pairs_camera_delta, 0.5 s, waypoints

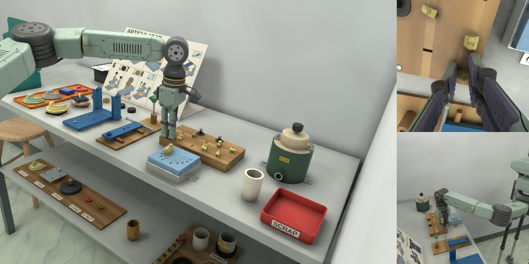R -86 -3 937, -11 89 43, -35 37 -86, 15. Base. Camera 461, 10 -89 -43

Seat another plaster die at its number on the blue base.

position x=+1 y=-12 z=-6 rotation rx=+0.0 ry=+0.1 rz=+0.0 grip=-6 | base forward=+0 left=+0 turn_left=+0.0
